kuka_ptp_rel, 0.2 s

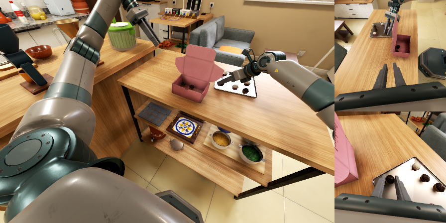R joints 84 11 -78 64 -93 57 -11, 814 103 25, 32 57 -76, 88 -48 0, 32. L joints 88 55 -47 60 -76 107 -56, 678 469 214, 20 -58 -79, -94 -33 0, 20. Torso joints 531. Base. Camera 123 45 435, 57 37 -74, 54 -84 0

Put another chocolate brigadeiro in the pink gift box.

R: PTP_REL {A1 1.76, A2 0.69, A3 0.23, A4 1.71, A5 0.17, A6 1.40, A7 2.17}
R: GRIP(30.8)
L: PTP_REL {A1 -0.02, A2 0.04, A3 0.02, A4 0.08, A5 0.03, A6 -0.01, A7 0.04}
